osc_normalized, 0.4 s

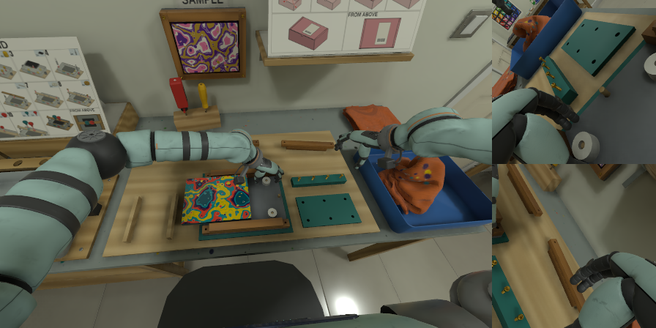R 422 -330 169, 0 0 -100, 94 34 0, 61, tips 13 3 105, 18 76 105, 4 76 105. L 432 -109 45, 3 0 -100, 0 100 0, 54, tips 13 -6 105, 18 -73 105, 3 -73 105. Base. Camera 125 -9 579, 58 -5 -81, -8 -100 1

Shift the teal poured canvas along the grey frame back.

[0.000, -0.002, -0.001, 0.000, 0.000, 0.000, -0.54, 0.000, 0.000, 0.000, 0.000, 0.000, 0.000, 0.000, 0.000, 0.000, -0.035, 0.166, 0.192, -0.006, 0.044, 0.234, -0.53, 0.000, 0.000, 0.000, 0.001, -0.009, 0.001, 0.000, 0.000, 0.000, 0.000, 0.000, 0.000]
